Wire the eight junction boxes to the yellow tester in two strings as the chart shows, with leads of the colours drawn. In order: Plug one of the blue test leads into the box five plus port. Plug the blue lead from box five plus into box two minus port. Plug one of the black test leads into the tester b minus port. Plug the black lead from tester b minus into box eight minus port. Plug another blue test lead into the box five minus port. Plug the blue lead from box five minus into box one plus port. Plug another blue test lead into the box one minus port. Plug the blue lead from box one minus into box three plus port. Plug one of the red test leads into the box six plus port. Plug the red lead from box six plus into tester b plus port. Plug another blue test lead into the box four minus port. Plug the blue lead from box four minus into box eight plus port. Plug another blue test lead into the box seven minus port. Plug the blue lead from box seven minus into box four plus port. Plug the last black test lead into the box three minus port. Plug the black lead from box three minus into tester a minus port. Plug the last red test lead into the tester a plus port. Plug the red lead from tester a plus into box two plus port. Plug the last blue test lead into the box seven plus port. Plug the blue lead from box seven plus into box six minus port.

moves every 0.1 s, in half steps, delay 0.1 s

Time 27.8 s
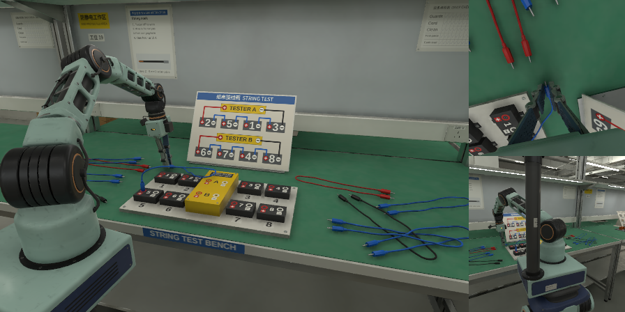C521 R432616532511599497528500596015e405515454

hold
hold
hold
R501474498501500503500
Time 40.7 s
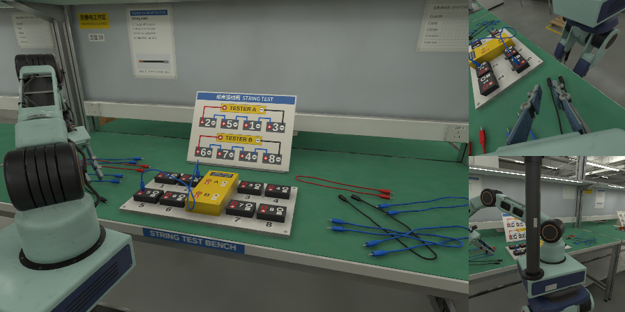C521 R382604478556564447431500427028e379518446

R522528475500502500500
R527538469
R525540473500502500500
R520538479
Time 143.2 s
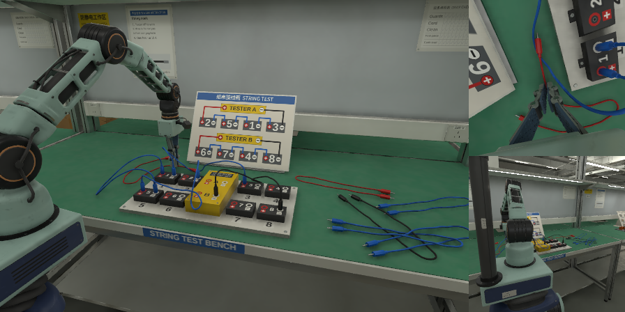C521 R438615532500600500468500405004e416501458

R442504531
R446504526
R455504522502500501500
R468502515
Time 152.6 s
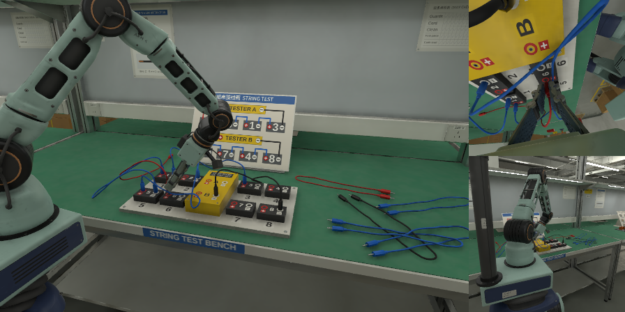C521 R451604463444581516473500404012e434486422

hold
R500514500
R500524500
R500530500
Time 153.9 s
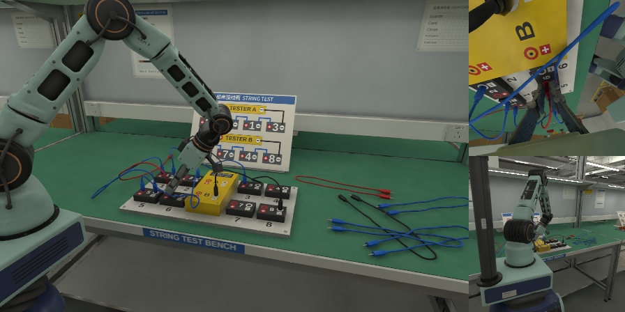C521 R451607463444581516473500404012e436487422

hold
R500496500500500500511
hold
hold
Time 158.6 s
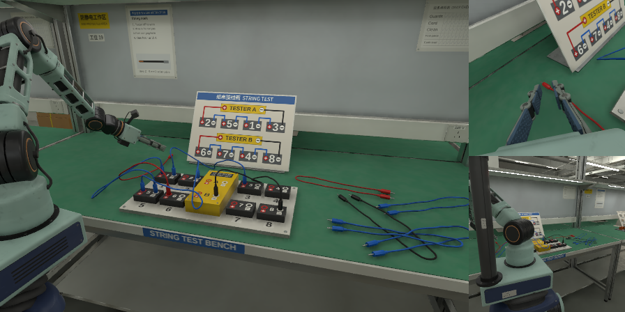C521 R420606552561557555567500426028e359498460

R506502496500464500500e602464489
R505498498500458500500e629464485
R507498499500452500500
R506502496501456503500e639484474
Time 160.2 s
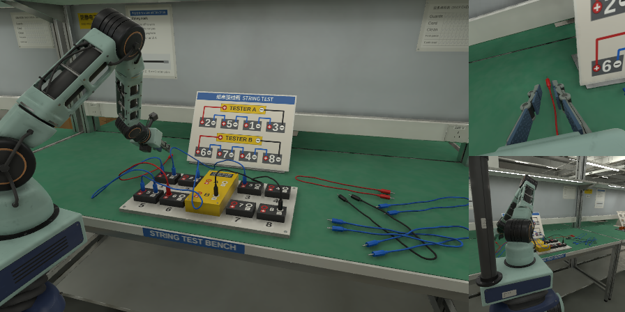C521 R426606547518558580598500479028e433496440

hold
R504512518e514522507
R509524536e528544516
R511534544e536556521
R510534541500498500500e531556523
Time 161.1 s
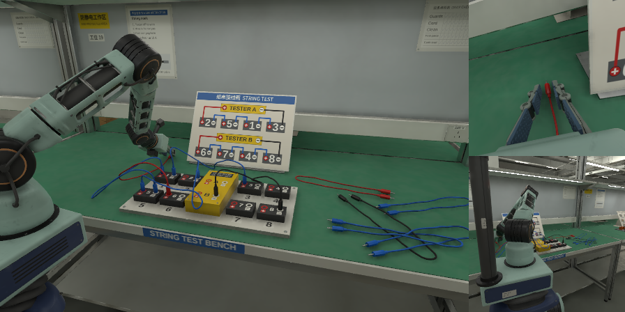C521 R428616558517558580598500479028e440510447

R500512504
hold
R500510500500500500472
hold
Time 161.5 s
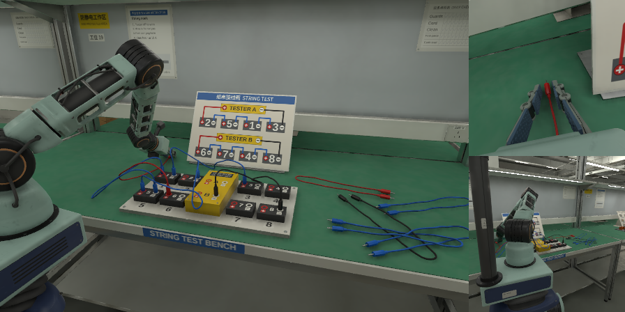C521 R429617559517557580598500479028e441513448

hold
hold
hold
hold
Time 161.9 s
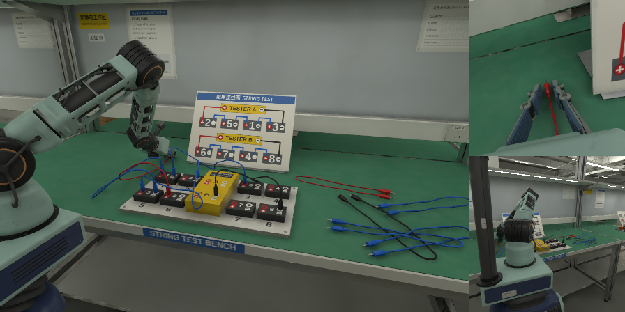C521 R429618559517556581598500480027e442514448

hold
hold
hold
hold
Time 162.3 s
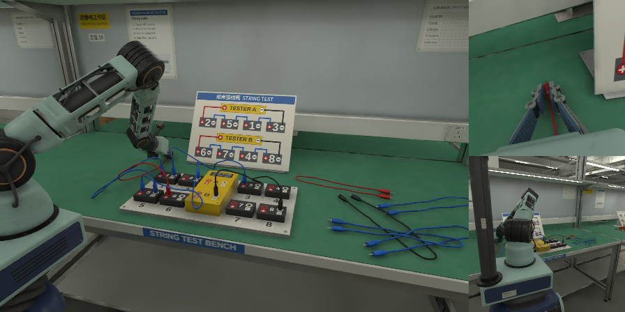C521 R428618559516556581598500480012e442514448

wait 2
R506478496496502500500
R506444492496504500500
R500408487490516502500
R498392479485528503500
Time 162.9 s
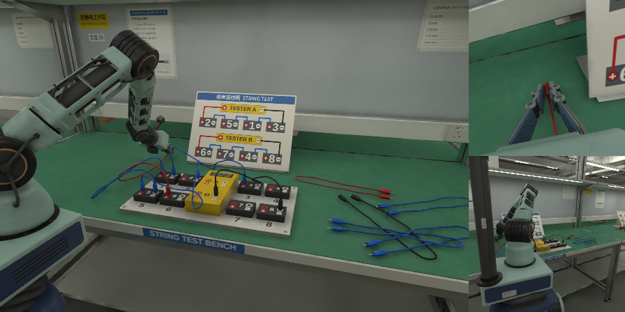C521 R429610558518559579597500477012e439507446

R495408479482532504500
R498430486484534505500
R502442492487534507500e416456493
R500444491487534509500e460476491
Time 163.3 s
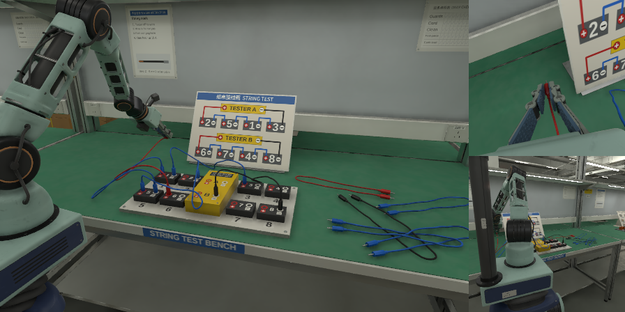C521 R429591554533568566589500455012e414486443

R503436481483542511500e489488490
R502428474478550516500e491494495
R500428460476556521500
R499432450478558525500
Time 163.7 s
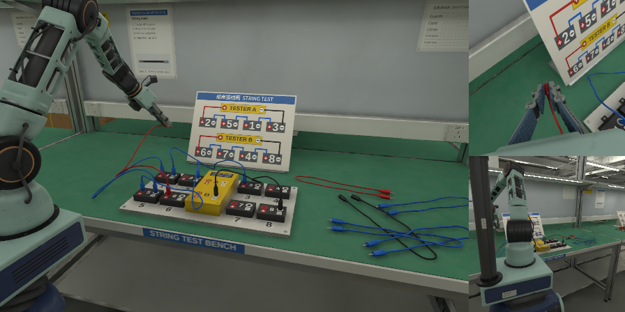C521 R429577550543579543570501429012e408482441

R503444437482560527500
R507456425484560528500
R512468416487560529500
R519476411491562531500
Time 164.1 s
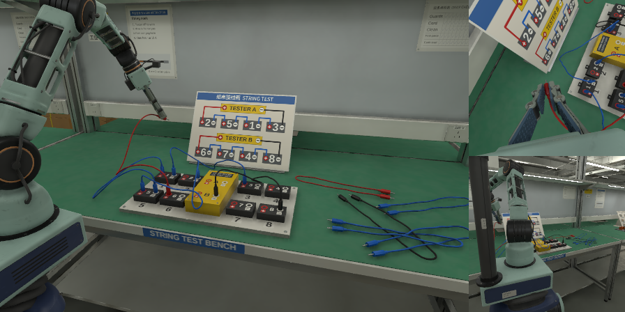C521 R429566536538592514533501406012e408481440

R527486408494562533500
R530492410497562532500
R534498407501562532500
R537500406503562533500
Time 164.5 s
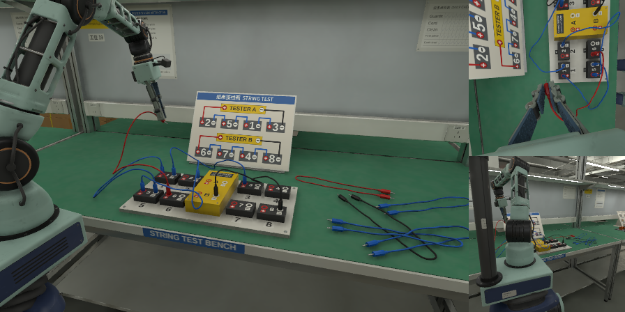C521 R434562517517599499488501401012e411478432

R540502404509562531500
R539506406511560531500
R540508404515560528500
R543510407518560527500
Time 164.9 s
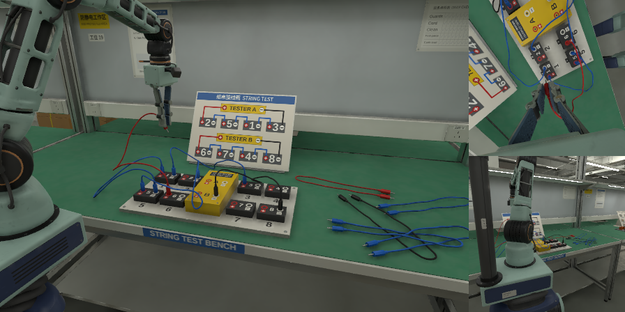C521 R442563497494600505446501416012e412472417

R546514411521560524500
R547516416523560521500
R549520422525558517500
R552522425527558514500
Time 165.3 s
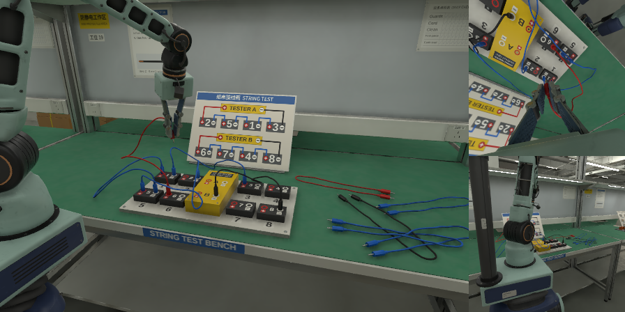C521 R452566478484595528414501449012e405467403

R557528424529558510500
R560534423529558508500
R556554430522548505500
R552578437517534502500
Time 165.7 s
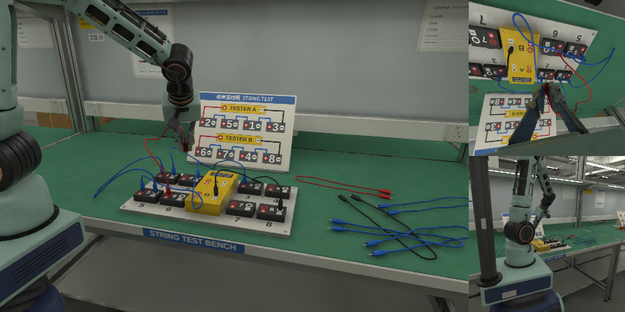C521 R465573461495585552401500490012e401465396

R535590457509518500500e569518475
R518590478
R504570493
R499546502
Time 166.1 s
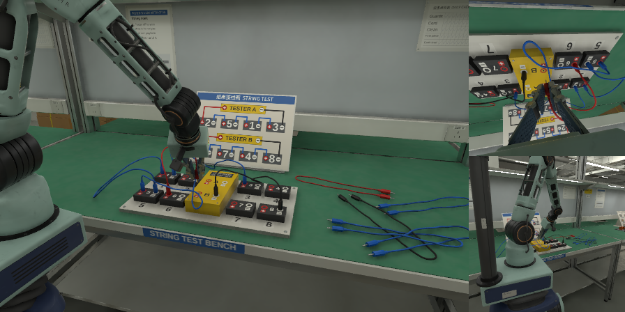C521 R472592453500582558400499502012e414469391

R499526502
R499510502
hold
hold
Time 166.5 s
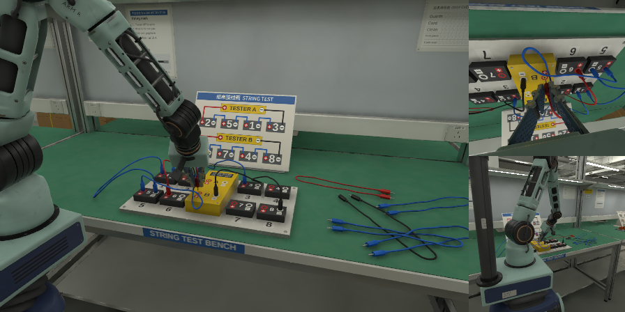C521 R472597454501582557400500502012e420471390

R500500500
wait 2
R502504501
R505510503502500501500
R504512502
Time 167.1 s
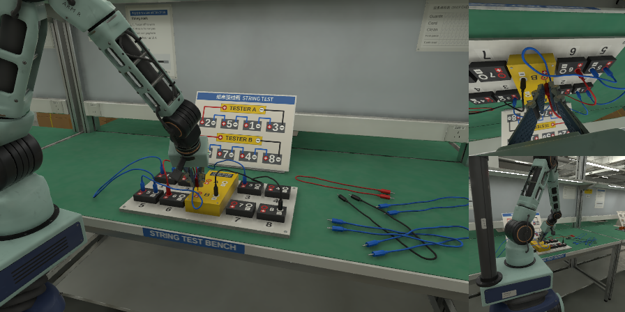C521 R472597454501582557400500501012e420471390

R502510501
R500510500
R500510500
R501508498
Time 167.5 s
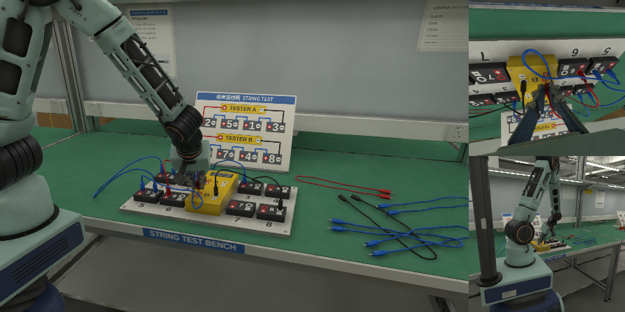C521 R472599454500582558400499501012e423473390

hold
hold
hold
R500514500
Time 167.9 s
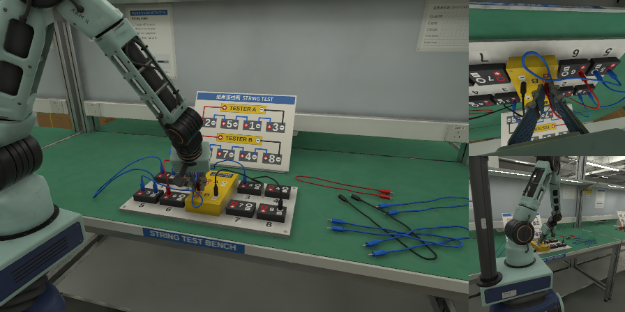C521 R472600454500581558400499501012e424473389

R500524500
R500528500
R500532500
R500528500
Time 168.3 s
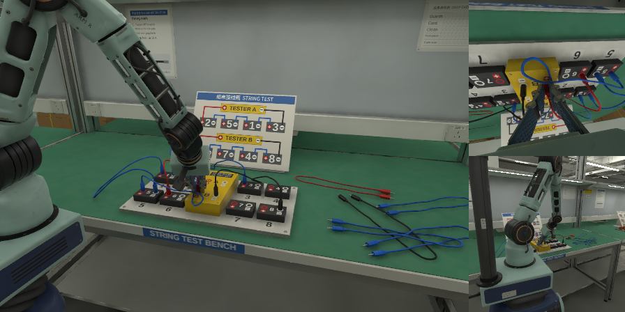C521 R472603454501581559400500501012e426475388

hold
hold
R500510500
R499498502
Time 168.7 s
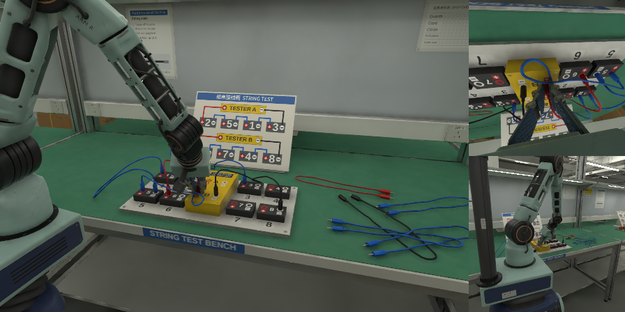C521 R472603454500580559400499501012e427475388

R499494502
hold
hold
R500496500502500501511
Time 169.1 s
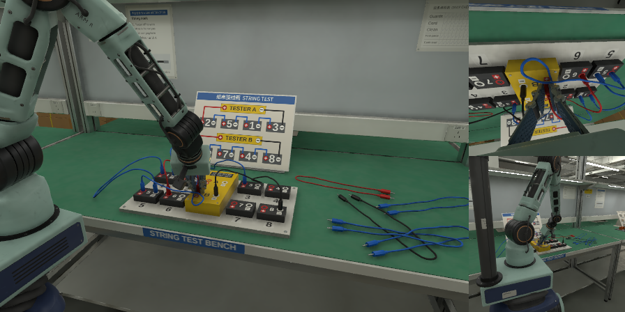C521 R472603454500582557400499502012e425474389

hold
hold
hold
R499496497500500500505
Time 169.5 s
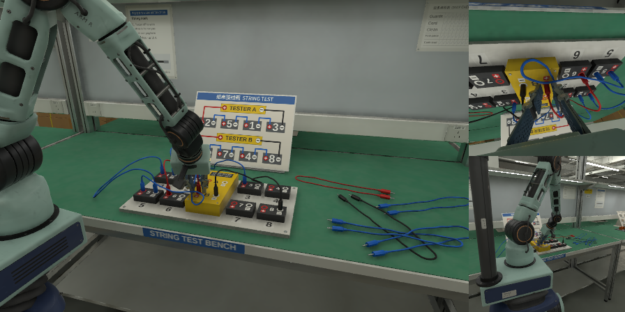C521 R472602454500582558400499502023e425474389

R500472487
R499444475498502499500
R497418471491510500500
R491406478481520502500
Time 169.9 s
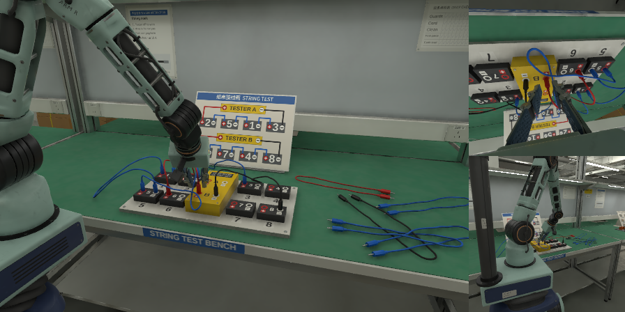C521 R472594450501582557400500503028e419471390

R488422492472530506500
R488444505467538508500
R490460515464542509500
R487464520465542511500
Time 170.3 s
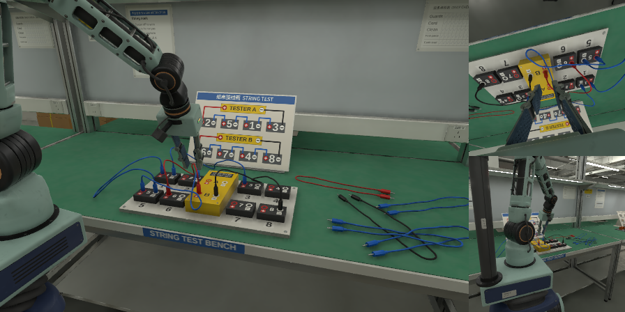C521 R469577450510594533405499531028e394464396

R483468525465544516500
R479476532465548520500
R476486537464548522500
R478500534468546524500
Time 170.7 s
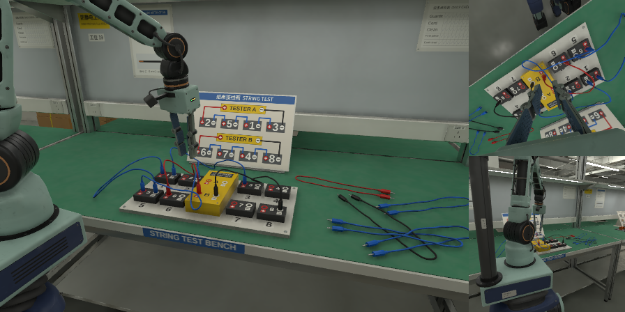C521 R465572455504600508418499558028e398465399

R480510530474542525500
R485514521482532522500
R491512513487522516500
R495508506494512508500
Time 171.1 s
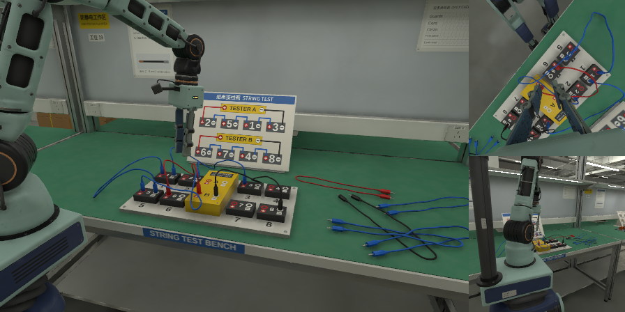C521 R461573461487599490437500578028e413470408

R499504502499504502500
R500500500
hold
hold
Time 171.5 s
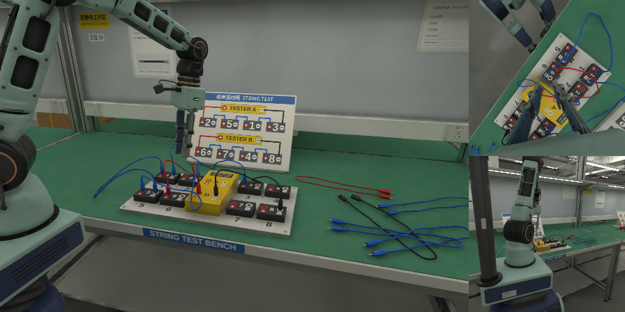C521 R461574461485598489440500580028e416471410

B500498500
B500496500
B500493500
B501490500
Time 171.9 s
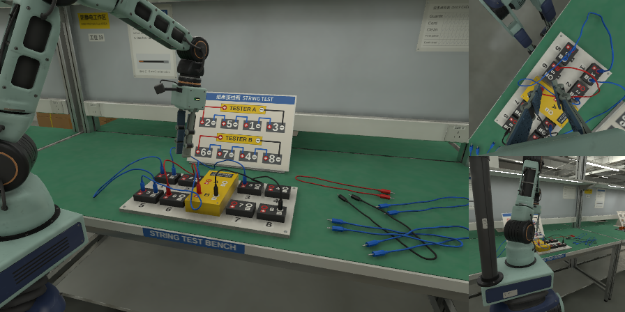C521 R462574461485598489440500580028e416471409

B501488500
B501486500
B501484500
B501481501
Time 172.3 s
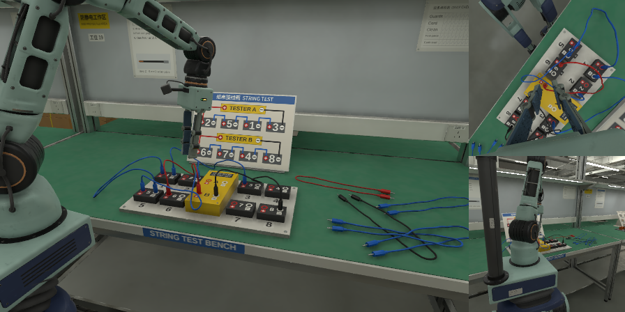C521 R467574459485598489440500580028e421471408

B501479501
B501476500
B502474500
B502473500
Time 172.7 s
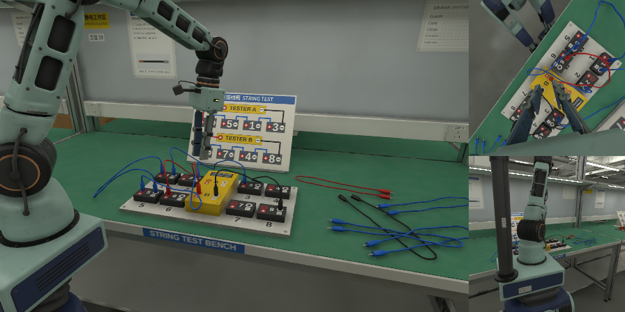C521 R476574456485598489440500580028e430471405

B502471501
R500500500 B501470501
B502467501
B502466500
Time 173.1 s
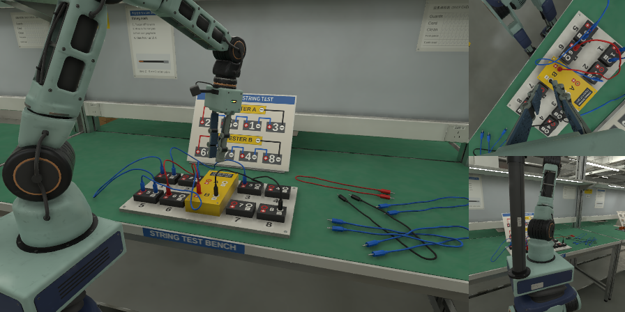C521 R488574452485598489439500580028e442471401

B502465500
B502464500
B502463501
B502462501
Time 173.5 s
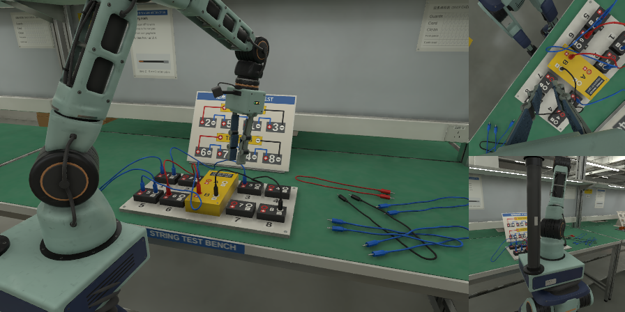C521 R503574447485598489439500580028e456471396

B502462501
B503461500
B503460500
B502459501
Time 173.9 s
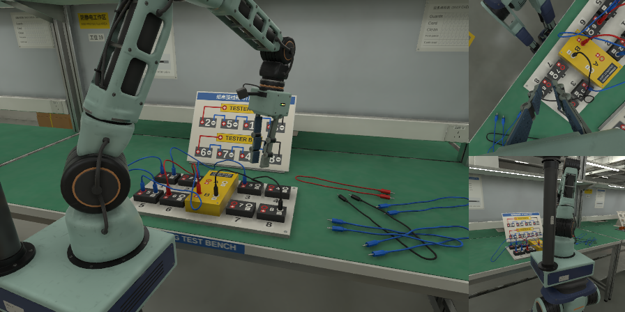C521 R519574441485598489439500579028e472471390

B502460501
B502460501
B502461500
B502461500
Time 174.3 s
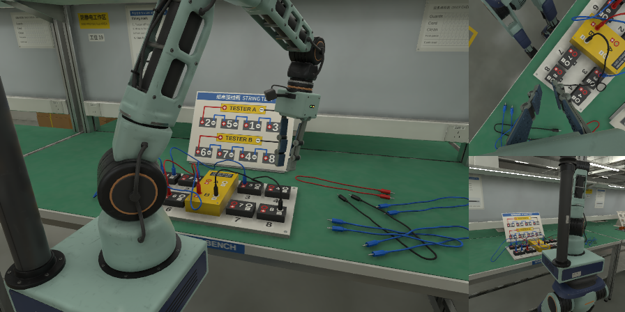C521 R536574436485598489439500579028e489471385

B503462501
B503463501
B502464500
B502465500
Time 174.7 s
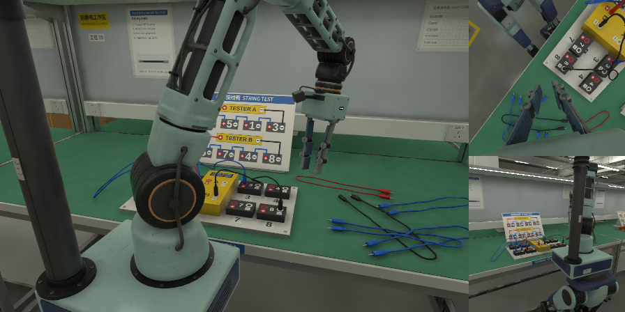C521 R551574431485598489439500579028e505471379

B502466501
B502466501
B502468500
B502470500
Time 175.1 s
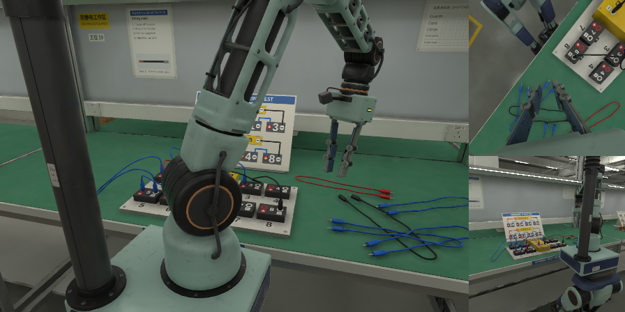C521 R566574426485598489439500579028e519471374

B501472501
B501474501
B501476500
B502478500
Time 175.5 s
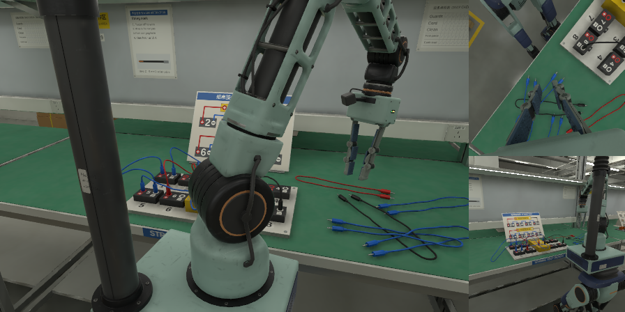C521 R577574422485598489439500579028e531471370

B501480500
B501482500
B501484500
B501487501
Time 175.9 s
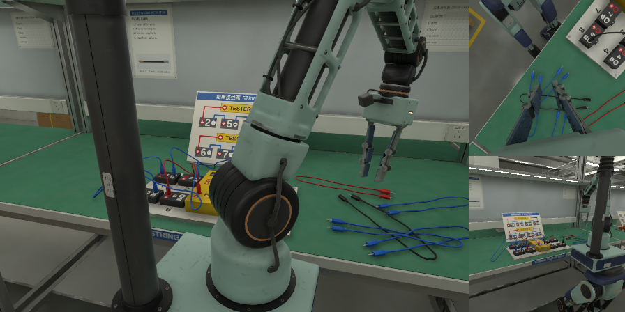C521 R585574419485598489439500579028e539471368

B501490500
B500493500
B500495500
B500497500
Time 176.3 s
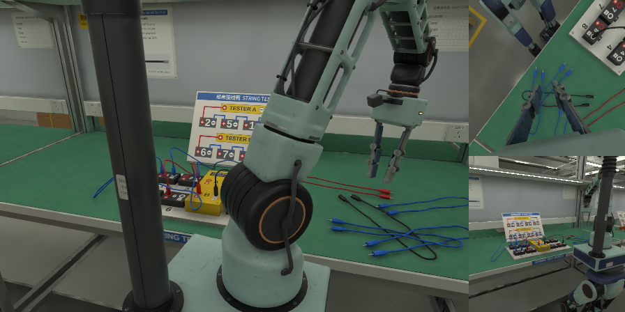C521 R589574418485598489439500579028e544471366

hold
hold
hold
R498508504494512508500
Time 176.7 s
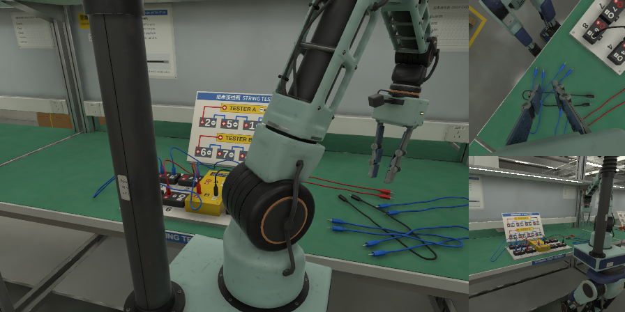C521 R589574418485598489439500579028e544471366

R498518508489524517500
R500528509486534527500
R498534508483544534500
R502540505484548539500
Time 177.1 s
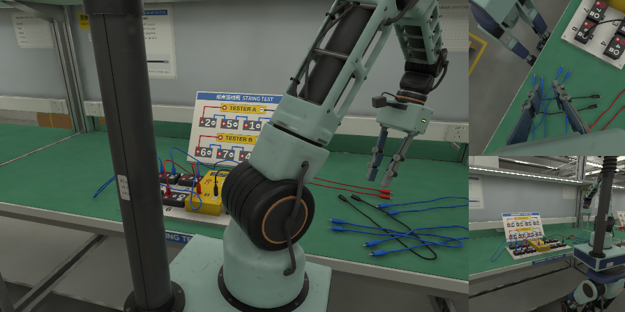C521 R589578419468594485456500590028e553476370

R502542505488548541500
R504542502492548541500
R504542500495548540500
R503546499500548540500
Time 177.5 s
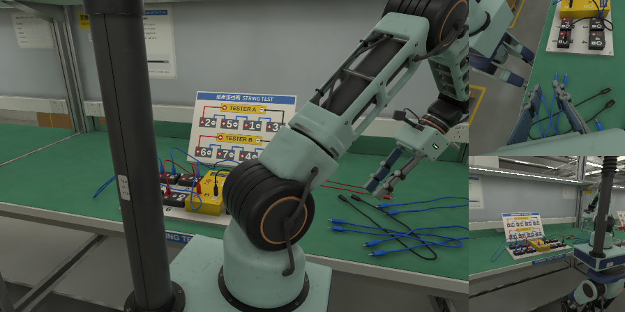C521 R589588420434575497496500600028e574494374

R498550499502546539500
R491558504505534530500
R484562510505520516500
R478552509503510508500
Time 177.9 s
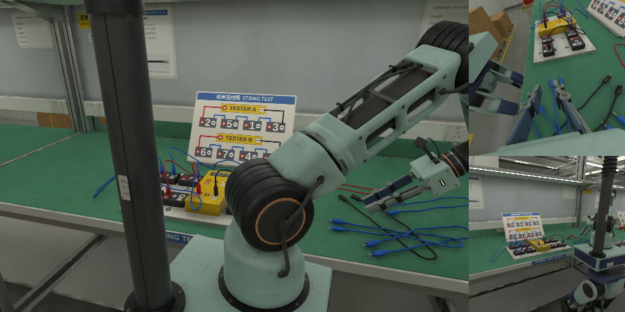C521 R588599421421559516520500598028e584504371

R480536503e509512496
R490518502e503504495
R496506500
R500502500
